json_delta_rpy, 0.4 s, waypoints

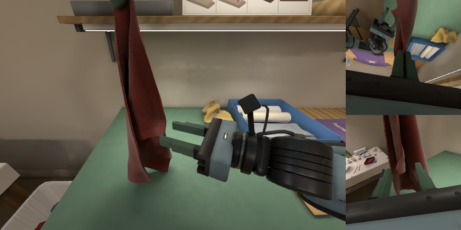R 447 2 246, 45 89 -9, 89 -45 0, 47. L 501 86 476, 0 -53 -85, 100 -3 2, 3. Base. Head 0 33. Camera 233 0 431, 84 0 -54, 0 -100 0

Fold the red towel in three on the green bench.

{"right": {"position": {"x": 8.3, "y": 18.3, "z": 0.1}, "rotation": {"roll": 0.0, "pitch": -0.1, "yaw": -1.4}, "grip": 0.38}, "left": {"position": {"x": -0.1, "y": 0.0, "z": 0.2}, "rotation": {"roll": 0.0, "pitch": 0.0, "yaw": 0.1}, "grip": 0.04}}
